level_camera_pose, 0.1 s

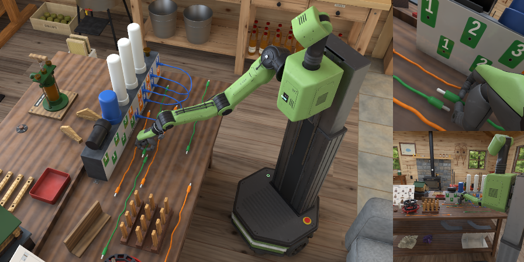R -243 1517 1157, -3 98 -19, -98 2 21, 0, tips 17 36 106, 18 58 107, 7 45 63, -10 43 56. Base. Camera 2345, 0 76 65, 100 0 0
R439879539497598481402502521000t500500500i500500500m500500500r500500500 B500500500

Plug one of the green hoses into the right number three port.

R446868530496597476401500516000t502513492i503488493m500500501
